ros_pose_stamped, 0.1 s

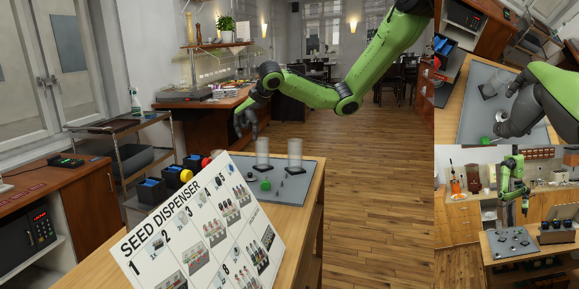R 483 -399 226, -4 1 -100, 49 -87 -3, 32, tips 15 14 124, 15 79 126, 7 43 74, -10 40 66. Base. Camera 768 552 519, -18 -94 -30, -97 21 -8
pose: {position: {x: 0.4835, y: -0.3992, z: 0.2257}, orientation: {x: -0.967, y: -0.255, z: 0.016, w: 0.010}}
gripper: {position: 0.0321}
thumb: {thumb_x: 0.0145, thumb_y: 0.0141, thumb_z: 0.1243}
index: {index_x: 0.0149, index_y: 0.0792, index_z: 0.1256}
middle: {middle_x: 0.0066, middle_y: 0.0433, middle_z: 0.0740}
ring: {ring_x: -0.0104, ring_y: 0.0404, ring_z: 0.0658}
base: {forward: 0.0000, left: 0.0000, turn_left: 0.000}

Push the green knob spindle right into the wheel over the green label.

pose: {position: {x: 0.4586, y: -0.4034, z: 0.2285}, orientation: {x: -0.929, y: -0.362, z: 0.065, w: -0.041}}
thumb: {thumb_x: 0.0146, thumb_y: 0.0138, thumb_z: 0.1243}
index: {index_x: 0.0149, index_y: 0.0793, index_z: 0.1256}
middle: {middle_x: 0.0066, middle_y: 0.0437, middle_z: 0.0735}
ring: {ring_x: -0.0100, ring_y: 0.0405, ring_z: 0.0651}
base: {forward: 0.0001, left: 0.0000, turn_left: 0.000}
